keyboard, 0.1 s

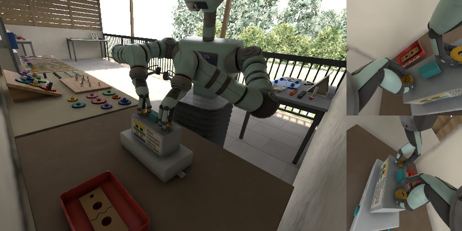R -88 253 535, 1 100 0, 22 0 -98, 14, tips 12 26 103, 27 53 104, -1 53 103. L -2 252 449, 0 100 0, 44 0 90, 20, tips 13 -24 104, 20 -56 105, 4 -57 105. Base. Camera 1185, 3 44 90, 100 -7 0

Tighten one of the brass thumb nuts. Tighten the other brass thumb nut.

R> d1 e3 x14 thumb 0 -1 1 index 0 1 1 L> d1 s1 e3 x16 thumb -1 1 1
